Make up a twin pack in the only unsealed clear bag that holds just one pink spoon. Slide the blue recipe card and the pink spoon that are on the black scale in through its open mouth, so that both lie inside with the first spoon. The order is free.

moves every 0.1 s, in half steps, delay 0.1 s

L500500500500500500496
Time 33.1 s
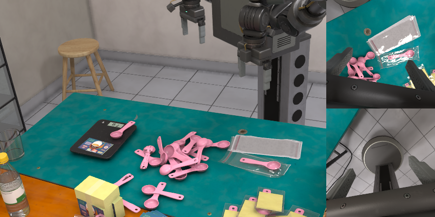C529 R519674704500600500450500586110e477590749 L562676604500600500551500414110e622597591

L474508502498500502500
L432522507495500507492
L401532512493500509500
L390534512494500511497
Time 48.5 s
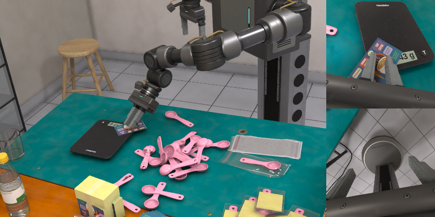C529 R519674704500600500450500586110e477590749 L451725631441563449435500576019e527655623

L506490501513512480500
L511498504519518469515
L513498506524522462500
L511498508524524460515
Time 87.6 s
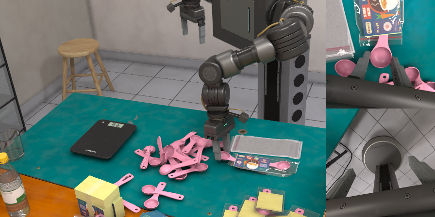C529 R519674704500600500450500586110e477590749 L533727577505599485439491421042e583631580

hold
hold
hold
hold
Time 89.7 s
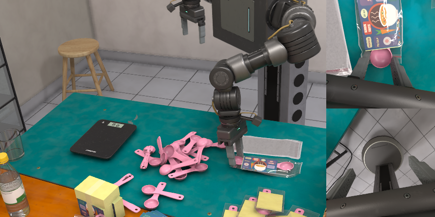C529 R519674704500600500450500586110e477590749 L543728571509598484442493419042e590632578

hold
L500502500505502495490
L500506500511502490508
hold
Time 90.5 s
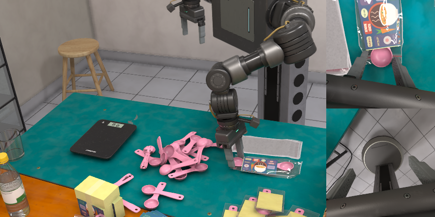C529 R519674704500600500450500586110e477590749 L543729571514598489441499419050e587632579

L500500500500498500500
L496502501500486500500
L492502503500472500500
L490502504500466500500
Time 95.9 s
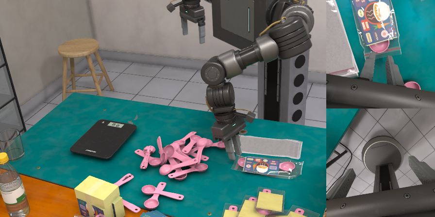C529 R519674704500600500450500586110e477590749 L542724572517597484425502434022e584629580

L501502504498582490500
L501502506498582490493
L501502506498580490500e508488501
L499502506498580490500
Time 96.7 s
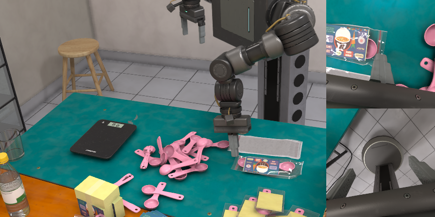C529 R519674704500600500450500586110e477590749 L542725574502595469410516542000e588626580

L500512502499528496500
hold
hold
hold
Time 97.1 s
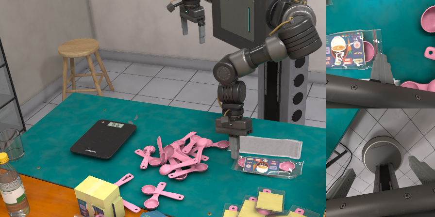C529 R519674704500600500450500586110e477590749 L542727574499595469419518556000e590629578

hold
L501504494
L500508488
L502512488
L503512493e507516495
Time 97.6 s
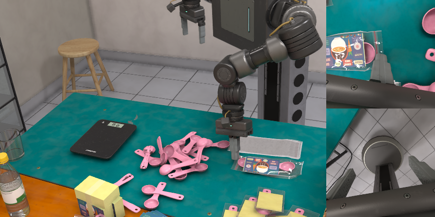C529 R519674704500600500450500586110e477590749 L542728573499595469419518556000e591629578

L502508498
hold
hold
hold
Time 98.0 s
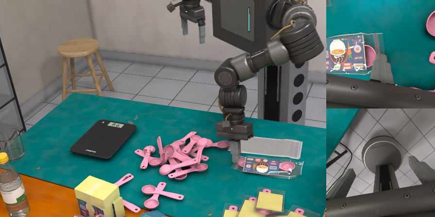C529 R519674704500600500450500586110e477590749 L543730572499595469419518556000e591632578

hold
L500502500
hold
L500504500
hold
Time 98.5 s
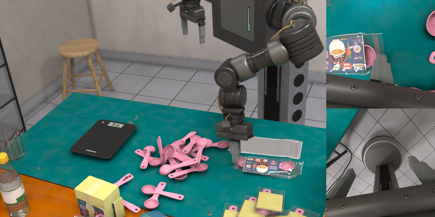C529 R519674704500600500450500586110e477590749 L543730572499595469419518556000e591632578

hold
hold
L500502500502500502510
L502504500505500505509
L504504497508498509516
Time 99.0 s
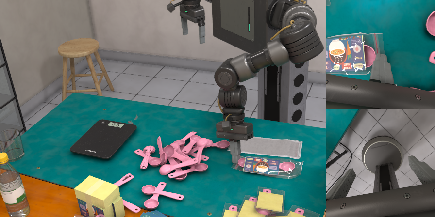C529 R519674704500600500450500586110e477590749 L543730572499595469419517556000e592632578

L508504497508498509500
L507504495
hold
hold
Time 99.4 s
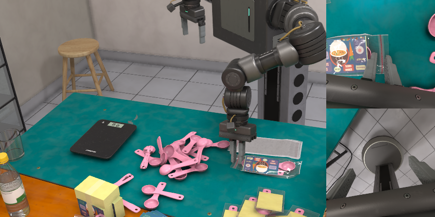C529 R519674704500600500450500586110e477590749 L544730572494596473418511556016e598633576

hold
hold
L502504498500500500507
L504504497500500502500
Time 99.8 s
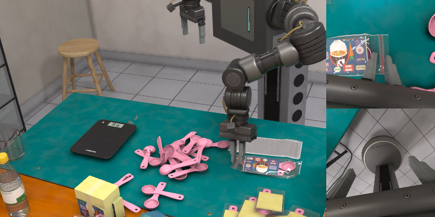C529 R519674704500600500450500586110e477590749 L544730571494596473418511556016e598633576

L506502497500500502513
L508504497
L505504495
L505504495500500500500
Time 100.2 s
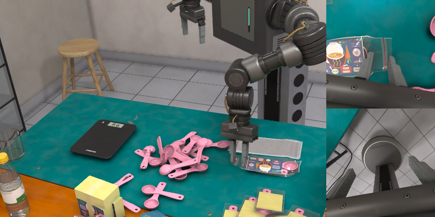C529 R519674704500600500450500586110e477590749 L545730571493596473418509556029e600633576

hold
hold
hold
L497502505500500500490
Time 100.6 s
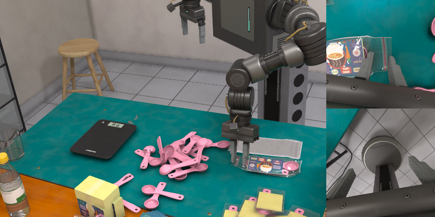C529 R519674704500600500450500586110e477590749 L545730571492596473418509556029e601633576

L486502512500500500490
L479502520500502500490
L476502524500508498497
L476502526500510500500
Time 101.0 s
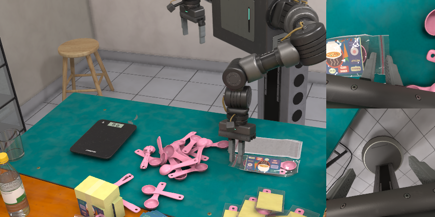C529 R519674704500600500450500586110e477590749 L542730573492596474418509557016e598633576

L476502526500512500500
L481502519500510500500
L489502510
hold
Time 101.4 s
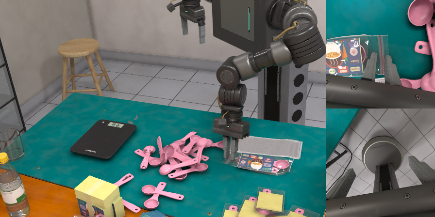C529 R519674704500600500450500586110e477590749 L538730578490596474423509563016e594633577

hold
hold
L500492500
L500480500
L496460501
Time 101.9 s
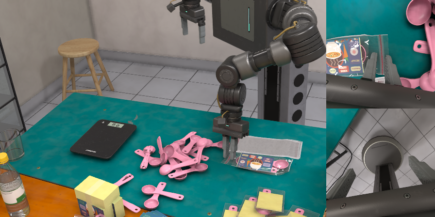C529 R519674704500600500450500586110e477590749 L538729578490596474423509563016e593633577

L497442505500500500521
L506430513
L518424521500500500540
L525420526500500500540e530452509
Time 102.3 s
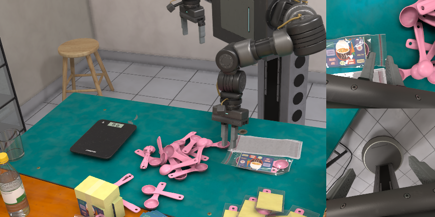C529 R519674704500600500450500586110e477590749 L538717580490596474423509563029e596627578

L529418528500500500540e532450511
L529418528500500498535e529438518
L527418528500500498540e528432522
L527418528502500498531e529426530
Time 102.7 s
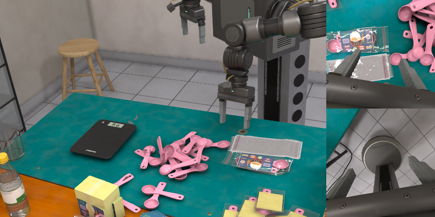C529 R519674704500600500450500586110e477590749 L544700585490596474423509563086e602617580

L527424528e533436527
L519452517e521462519
hold
L500500500
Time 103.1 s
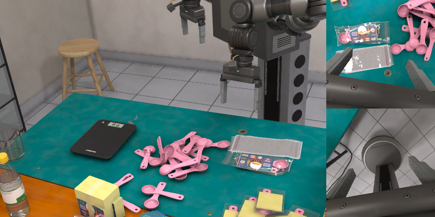C529 R519674704500600500450500586110e477590749 L548688590490596474423509563110e608605585

L498502498500500500500
hold
hold
hold
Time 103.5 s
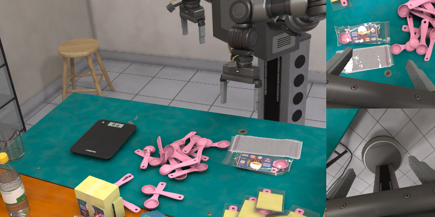C529 R519674704500600500450500586110e477590749 L548688589490596475423509563110e608605585

hold
hold
hold
hold
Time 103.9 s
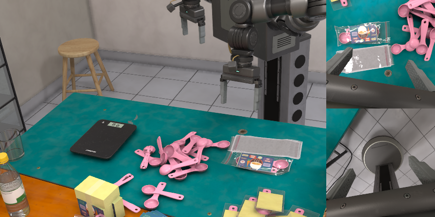C529 R519674704500600500450500586110e477590749 L548688589490596475423509563110e608605585

hold
hold
hold
hold
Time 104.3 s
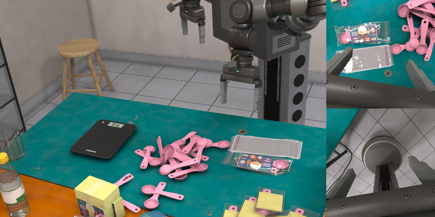C529 R519674704500600500450500586110e477590749 L548688589490596475423509563110e608605585

hold
hold
hold
hold
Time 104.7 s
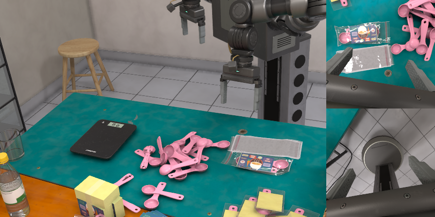C529 R519674704500600500450500586110e477590749 L548688589490596475423509563110e608605585

done
